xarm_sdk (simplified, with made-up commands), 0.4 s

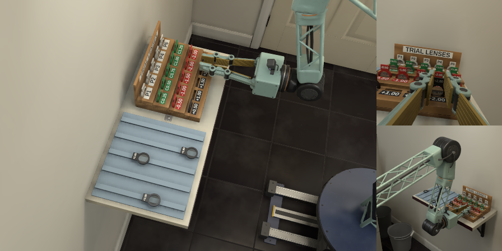R 861 -100 59, 100 -1 -5, -1 -100 0, 22. Base. Camera 784 750 1146, 7 -48 -87, -97 -24 6
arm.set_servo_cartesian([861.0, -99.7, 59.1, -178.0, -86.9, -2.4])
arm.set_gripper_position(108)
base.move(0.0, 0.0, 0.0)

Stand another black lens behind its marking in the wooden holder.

arm.set_servo_cartesian([861.2, -99.9, 47.1, -181.7, -84.2, 1.2])
arm.set_gripper_position(61)
